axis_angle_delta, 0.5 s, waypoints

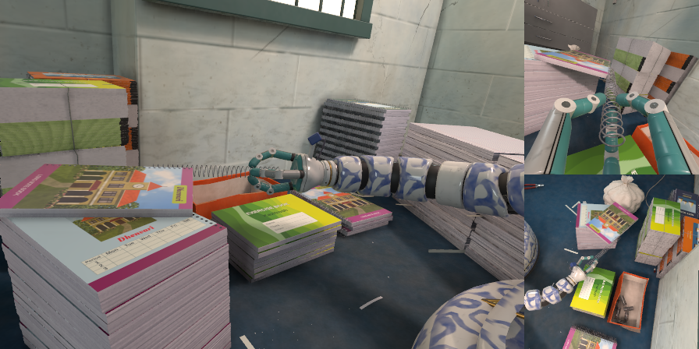R 686 54 244, 46 89 0, 86 -45 -24, 19, tips 0 -18 146, 14 8 145, -16 9 146. Camera 140 490 480, 73 -61 -33, -61 -78 9

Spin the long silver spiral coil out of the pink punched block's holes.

position: 0.0 -0.2 -0.1; rotation: -0.47 -0.88 0.00 62.7; gripper: 0.4; thumb: 0.0 0.7 -0.3; index: -0.7 -0.6 -0.3; middle: 0.8 -0.5 -0.4
